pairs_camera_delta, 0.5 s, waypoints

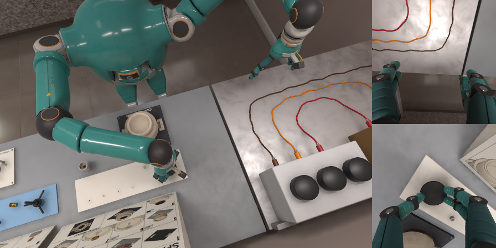R -65 163 799, 3 36 93, -55 79 -29, 38, tips 0 -27 145, 12 27 146, -12 27 146. L 301 -187 743, 3 36 93, -96 28 -8, 126, tips 0 75 145, 12 -74 147, -12 -74 147. Base. Camera 840, -3 -36 -93

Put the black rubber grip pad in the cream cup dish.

R: position x=-19 y=-41 z=-34 rotation rx=+0.3 ry=+0.7 rz=+1.8 grip=-14 thumb thumb_x=+0 thumb_y=+6 thumb_z=-2 index index_x=+0 index_y=-5 index_z=-1 middle middle_x=+0 middle_y=-5 middle_z=-1 | base forward=+0 left=+0 turn_left=+0.0
